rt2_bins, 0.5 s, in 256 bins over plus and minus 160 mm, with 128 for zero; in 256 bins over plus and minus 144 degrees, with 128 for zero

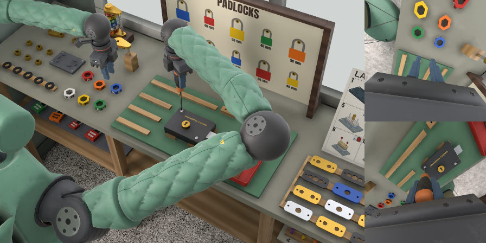R 643 -187 201, 0 0 -100, -49 -87 0, 29. L 592 86 153, 0 0 -100, 99 15 0, 24. Camera -283 -877 1361, 52 39 -76, 54 -84 -6

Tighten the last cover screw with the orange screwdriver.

0 127 127 123 128 128 115 253 128 128 128 128 128 128 200
